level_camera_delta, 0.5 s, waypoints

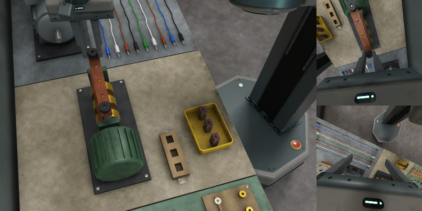R 59 364 835, 0 100 0, 52 0 -85, 128. L -150 570 512, 0 100 0, -100 0 -10, 25. Camera 763, 1 85 53, 100 -2 0

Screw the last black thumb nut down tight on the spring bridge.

R500500500500500500500 L500500499500639500475
